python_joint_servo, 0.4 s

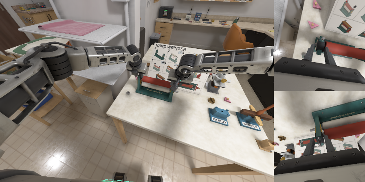R joints 98 36 -118 96 -113 62 -94, 545 -198 148, 41 -13 -91, 29 96 -1, 33. L joints 85 12 -99 65 74 -59 -138, 613 25 149, 40 -14 -91, -28 -96 2, 33. Torso joints 470. Base. Head 4 48. Camera 119 6 542, 67 5 -74, 7 -100 0
right.servo_j([1.717, 0.630, -2.062, 1.672, -1.967, 1.084, -1.643])
right.gripper.move(0.033)
left.servo_j([1.479, 0.214, -1.724, 1.127, 1.285, -1.026, -2.403])
left.gripper.move(0.033)
torso.move(0.470)
base.move(0.000, 0.000, 0.000)
head.move(0.071, 0.837)

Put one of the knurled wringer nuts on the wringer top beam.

right.servo_j([1.796, 0.661, -2.026, 1.723, -1.900, 1.153, -1.679])
left.servo_j([1.547, 0.251, -1.687, 1.204, 1.314, -1.104, -2.392])
